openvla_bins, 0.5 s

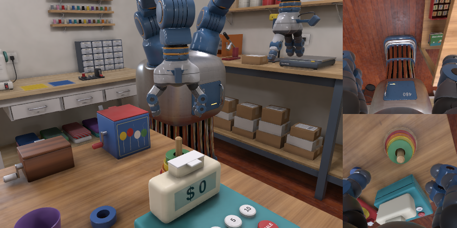R 14 -17 626, 3 95 31, 100 -5 6, 80, tips 0 -52 116, 15 51 117, -15 50 118. L 354 -194 797, 2 95 32, -77 22 -60, 115, tips 0 72 116, 15 -71 117, -15 -71 117. Camera 398, -3 -95 -32

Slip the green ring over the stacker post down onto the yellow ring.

128 127 127 128 128 128 181 128 128 128 128 128 128 128 128 128 128 128 128 128 128 128 255 128 128 128 128 128 128 128 128 128
